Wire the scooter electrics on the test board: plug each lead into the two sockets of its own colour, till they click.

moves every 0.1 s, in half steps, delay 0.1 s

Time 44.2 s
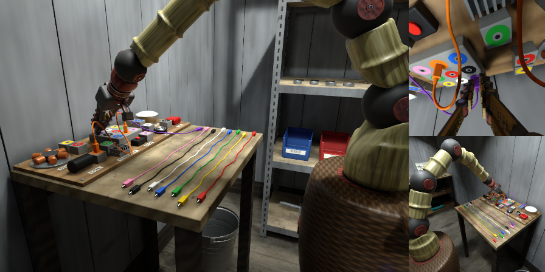C518 R413562459447571547432497427011e534450413

hold
hold
hold
hold
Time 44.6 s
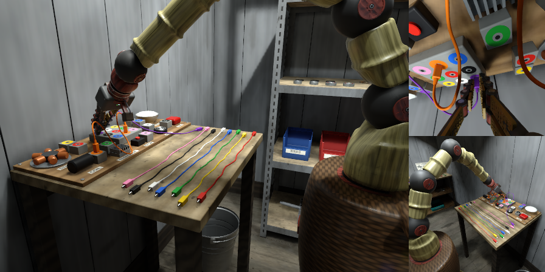C518 R413562459447571547432497427011e534450412

hold
hold
hold
hold
R504486499
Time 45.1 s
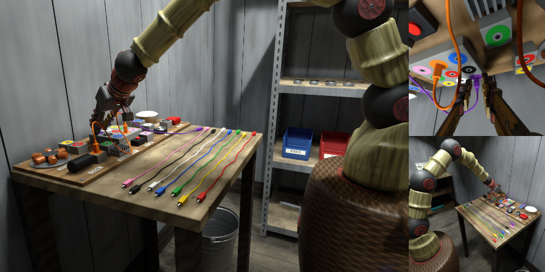C518 R413562459447571547432497427022e534450412

R508474497500500500503
R508454497
R506442501
R496436508
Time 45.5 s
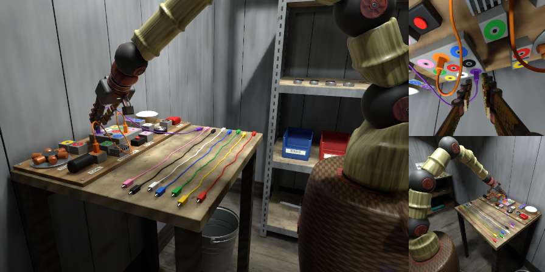C518 R414556458447570547432497427022e536448412

R490436513499498498500
R489434516499494493500
R498434520499490486500
R517442522498484478500
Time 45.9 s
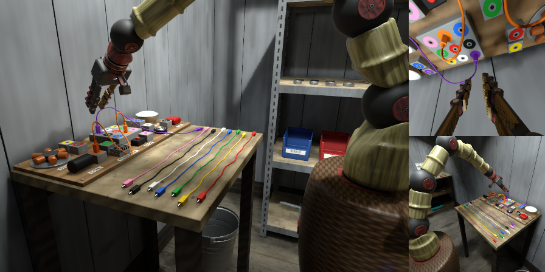C518 R412543461448572545434499425025e539443412

R538454523498480474500
R552472525498476471500
R559486527497476470500
R561496529498476468500
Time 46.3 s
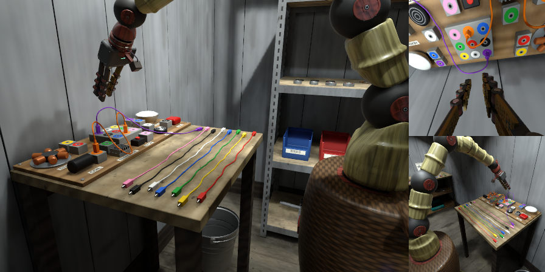C518 R420535465456582537446509416025e544439416

R561498529498476468500
R562500530498476468500
R562498530497476470500
R562500530498476468500
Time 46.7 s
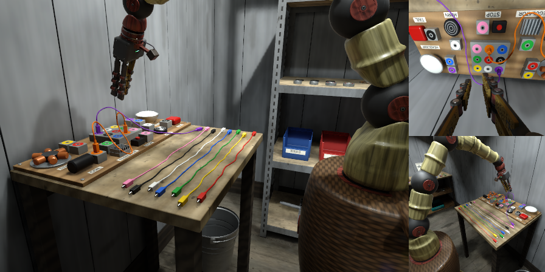C518 R431535471469591529464517408025e547437419

R559500530498476468500
R559502530498476468500
R559504530498476468500
R559510530498478468500
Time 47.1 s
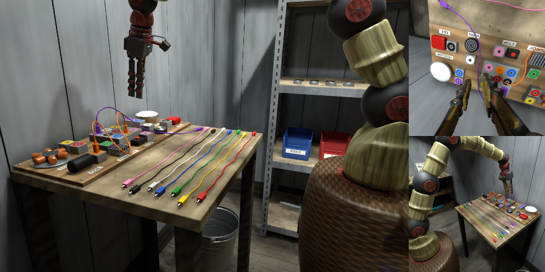C518 R444536477487597522488521403025e547438424

R558516529498478468500
R555522528498476468500
R552524528499476470500
R552526525499478470500
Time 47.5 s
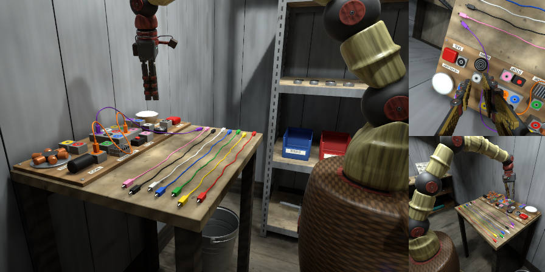C518 R454539482502598520506520402025e545440427

R552528525498478468500
R551526526498476468500
R550528525498476468500
R551526523499476470500
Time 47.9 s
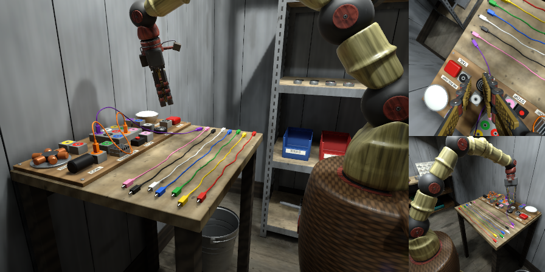C518 R464546487520596520526515405025e541444431

R551526523499476470500
R553528522499476470500
R550530522498476468500
R550530522498478468500
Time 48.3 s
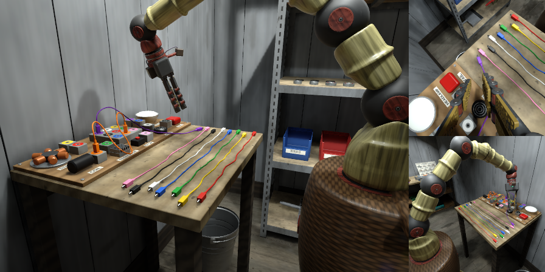C518 R474552492536590524545506411025e538448433

R550530522499478470500
R547532522499476470500
R544536517498476468500
R533538513498476468500
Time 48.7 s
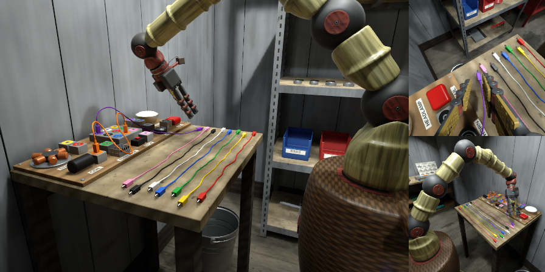C518 R484558497551581530559493420025e534452435

R522532508498476471500
R514522505499480476500
R510512503499486483500
R506506501500492490500
